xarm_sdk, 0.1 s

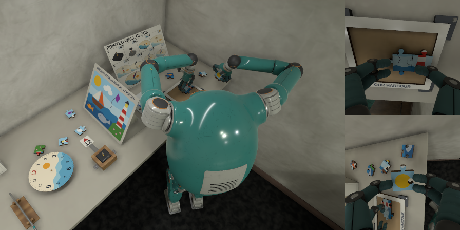R 501 -249 105, 49 0 -87, -69 -60 -39, 37, tips 0 -27 130, 12 27 131, -12 27 131. L 485 -33 29, 0 2 -100, 62 -79 -1, 45, tips 0 32 129, 12 -30 130, -12 -31 131. Base. Camera -486 329 1077, 58 -17 -80, -20 -98 7
right.set_servo_cartesian([501.0, -249.3, 105.1, -155.7, -17.3, -56.6])
right.set_gripper_position(251)
right.move_thumb(0.0, -27.3, 129.8)
right.move_index(11.5, 27.0, 130.6)
right.move_middle(-11.5, 27.0, 130.6)
left.set_servo_cartesian([484.7, -32.9, 29.3, -179.2, -0.6, 38.0])
left.set_gripper_position(305)
left.move_thumb(0.0, 32.1, 129.2)
left.move_index(11.5, -29.9, 130.3)
left.move_middle(-11.5, -30.8, 130.6)
base.move(0.0, 0.0, 0.0)

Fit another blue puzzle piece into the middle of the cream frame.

right.set_servo_cartesian([501.0, -249.3, 105.2, -155.7, -17.3, -56.6])
right.set_gripper_position(152)
right.move_thumb(0.0, -21.4, 127.0)
right.move_index(11.5, 23.0, 129.4)
right.move_middle(-11.5, 21.9, 128.6)
left.set_servo_cartesian([484.5, -32.3, 37.5, -179.2, -0.6, 38.3])
left.set_gripper_position(307)
left.move_index(11.5, -30.7, 130.7)
left.move_middle(-11.5, -31.0, 130.5)
base.move(-0.1, 0.1, 0.0)
